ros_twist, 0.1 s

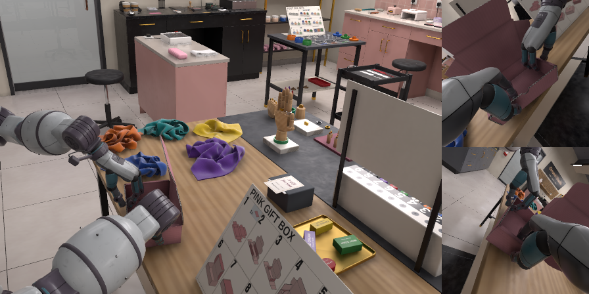R 514 -148 35, 20 14 -97, 22 96 19, 6, tips 22 49 151, 29 74 154, 6 75 153. L 464 22 68, 0 0 -100, -91 42 0, 1, tips 24 -49 152, 30 -72 153, 5 -67 153. Base. Camera 223 -1066 794, 42 80 -44, 89 -45 3

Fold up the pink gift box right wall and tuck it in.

right_twist: {linear: {x: 0.000, y: 0.000, z: 0.000}, angular: {x: 0.00, y: 0.00, z: 0.00}}
right_gripper: {position: 0.000}
right_thumb: {thumb_x: 0.004, thumb_y: 0.014, thumb_z: 0.004}
right_index: {index_x: 0.000, index_y: -0.010, index_z: 0.001}
right_middle: {middle_x: 0.000, middle_y: 0.000, middle_z: 0.000}
left_twist: {linear: {x: -0.006, y: -0.027, z: 0.118}, angular: {x: -0.01, y: -0.13, z: 0.01}}
left_gripper: {position: 0.009}
left_thumb: {thumb_x: -0.010, thumb_y: 0.011, thumb_z: -0.002}
left_index: {index_x: 0.000, index_y: 0.000, index_z: 0.000}
left_middle: {middle_x: -0.001, middle_y: -0.015, middle_z: 0.001}
cmd_vel: {linear: {x: 0.000, y: 0.000}, angular: {z: 0.00}}
